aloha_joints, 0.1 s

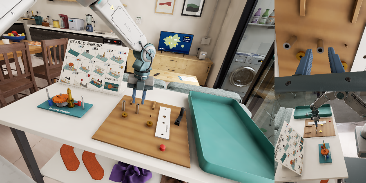R joints -3 44 -25 92 22 49 -53, 600 -137 81, 0 0 -100, 38 -93 0, 31. Torso joints 525. Camera 100 -329 406, 82 33 -46, 42 -90 10
[-0.045, 0.760, -0.430, 1.611, 0.392, 0.862, -0.927, 0.28, 0.525]

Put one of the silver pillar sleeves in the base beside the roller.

[-0.034, 0.791, -0.412, 1.618, 0.403, 0.822, -0.935, 0.28, 0.525]
